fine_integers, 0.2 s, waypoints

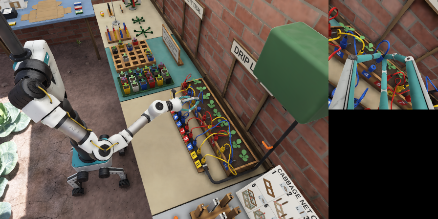R 815 -74 197, 91 29 -29, 34 -93 14, 7, tips 0 -15 198, 5 5 198, -4 6 198. Base. Camera 476 -849 1156, 10 61 -79, 98 -18 -1
81516,-7440,19721,-23831,-5503,-18110,712,0,-1502,19846,530,521,19773,-403,624,19775,0,0,0

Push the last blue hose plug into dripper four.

82518,-7354,16331,-23536,-5602,-18424,474,0,48,19346,-921,-579,19022,997,-576,19025,14,-9,0
